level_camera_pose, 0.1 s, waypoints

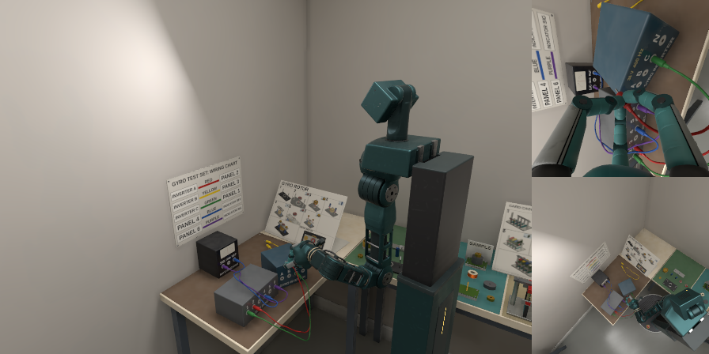R 61 720 1113, -49 63 60, 12 74 -67, 1, tips 0 -1 144, 11 6 149, -11 6 149. Base. Camera 867, -1 31 95, 100 4 0
R515680528451563560512574433001t500500500i500500500m500500500 B500500500

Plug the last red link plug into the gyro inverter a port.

R514695526444560557509573432022t500508494i465484469m535484469
